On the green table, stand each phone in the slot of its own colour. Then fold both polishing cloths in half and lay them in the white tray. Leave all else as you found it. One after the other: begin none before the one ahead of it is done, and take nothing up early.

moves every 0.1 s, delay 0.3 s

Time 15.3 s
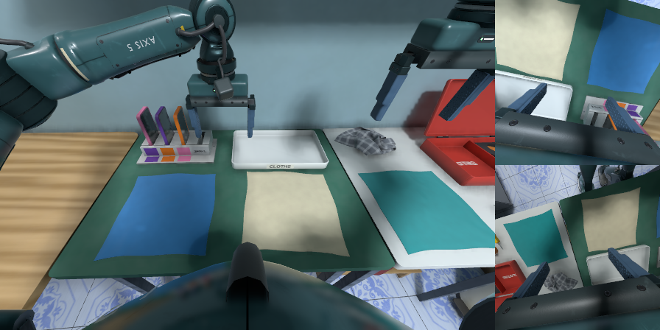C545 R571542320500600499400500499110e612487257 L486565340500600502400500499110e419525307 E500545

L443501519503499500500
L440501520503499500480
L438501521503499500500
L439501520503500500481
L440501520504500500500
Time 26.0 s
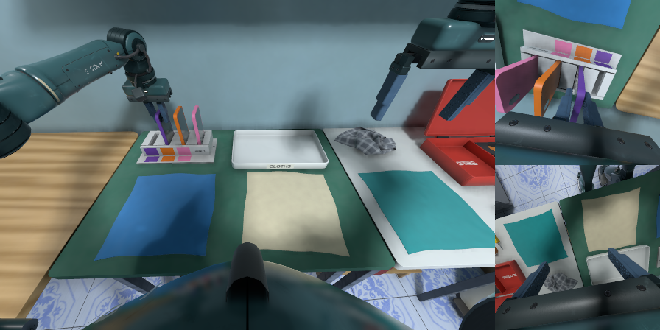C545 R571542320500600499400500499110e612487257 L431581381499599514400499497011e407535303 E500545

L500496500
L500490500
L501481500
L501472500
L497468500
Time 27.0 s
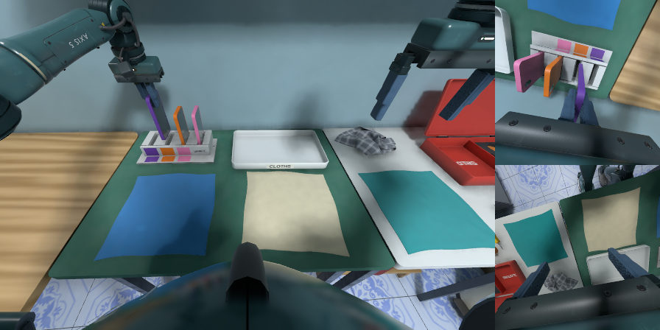C545 R571542320500600499400500499110e612487257 L427565381499599514400499497010e408527303 E500545

L490512500501500500500
L497507500
hold
hold
hold
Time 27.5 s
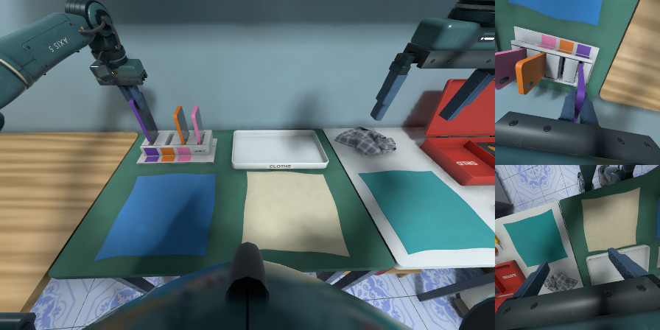C545 R571542320500600499400500499110e612487257 L418569380499599515400499497010e403529300 E500545

hold
L499504500
L499510500
L499518500
L500521500
L500519500
L500514500
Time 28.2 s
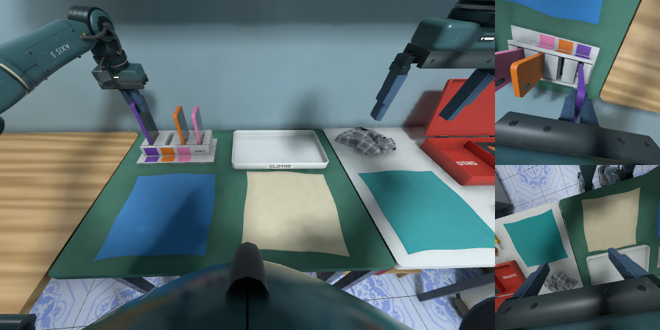C545 R571542320500600499400500499110e612487257 L417573380499599515400499497010e402532300 E500545

L500508500
L500504500
L500502500
hold
hold
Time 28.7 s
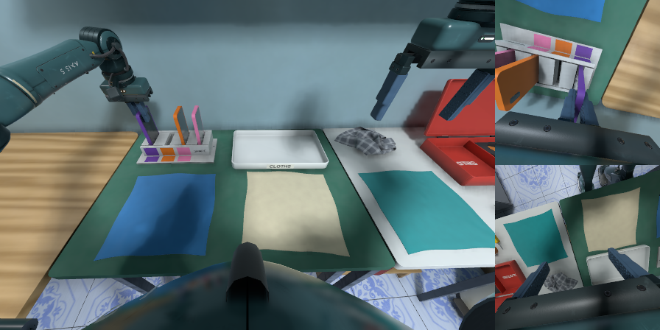C545 R571542320500600499400500499110e612487257 L417580380499599515400499497010e402535300 E500545

L500500500500500500524
hold
hold
hold
hold
hold
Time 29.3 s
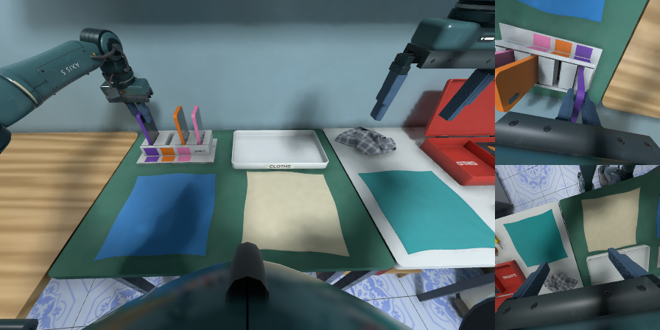C545 R571542320500600499400500499110e612487257 L417580380499599514400499497024e402535300 E500545

L500499500
L500494500
L500487500
L501479500
L502474500
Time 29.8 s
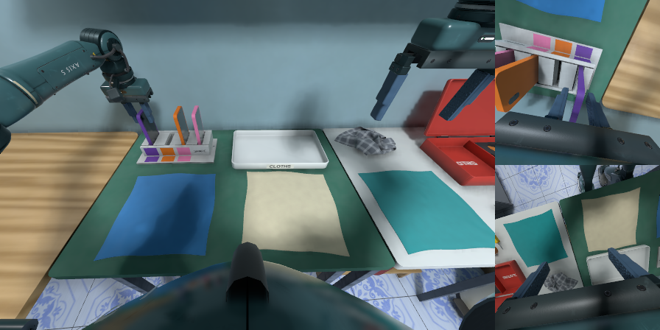C545 R571542320500600499400500499110e612487257 L417580380499599514400499497034e402534300 E500545

L508473500
L517477500
L533486500
L545496501
L550501501
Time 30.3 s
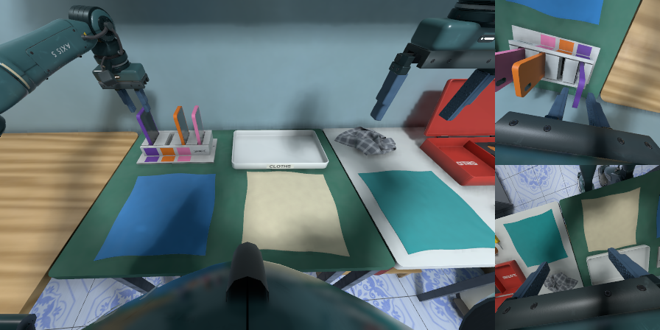C545 R571542320500600499400500499110e612487258 L420568380499599515400499497034e405529301 E500545

L547505501
L534516501
L518528501
L506533501
L501529500
